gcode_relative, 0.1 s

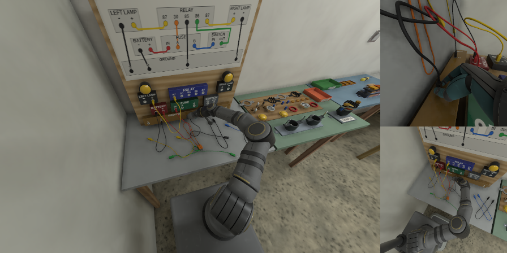R 645 -29 45, 70 0 -71, 0 100 0, 2, tips 17 30 104, 13 52 106, 6 38 52. Base. Head -15 48. Camera 15 138 669, 65 -17 -74, -26 -97 0

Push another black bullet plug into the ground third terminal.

G91 G1 X-1.4 Y0.5 Z0.3 A0.0 B0.0 C0.0 S4.6
M100 (index) 0.1 1.9 -0.7
